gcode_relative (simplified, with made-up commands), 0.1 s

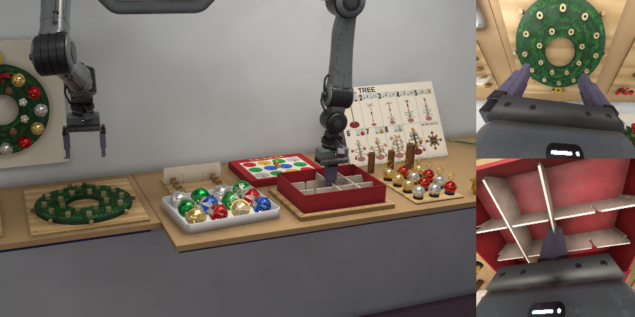R 49 -534 57, 0 0 -100, -17 99 0, 2. L 119 220 179, 0 0 -100, 0 100 0, 94. Base. Camera -1883 118 818, 93 -17 -32, -18 -98 0

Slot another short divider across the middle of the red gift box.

T1 G91 G1 X0.0 Y0.0 Z0.0 A0.0 B0.0 C0.0 S0.0
